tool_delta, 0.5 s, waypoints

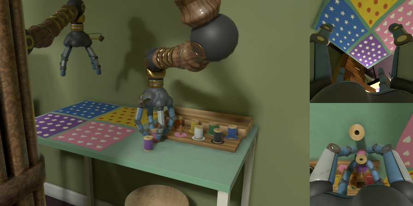R 4 409 1062, 0 100 0, -31 0 95, 52, tips 0 -36 179, 35 0 179, 0 36 179, -36 0 178. L -356 215 1371, 0 100 0, 89 0 -45, 195, tips 0 110 179, 110 0 179, 0 -110 179, -110 0 179. Base. Camera 1232, 0 27 96, 100 0 0

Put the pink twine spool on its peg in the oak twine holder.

R500500500500500500463t500515500i486500500m500487500r514500500 L500500500 B500500500
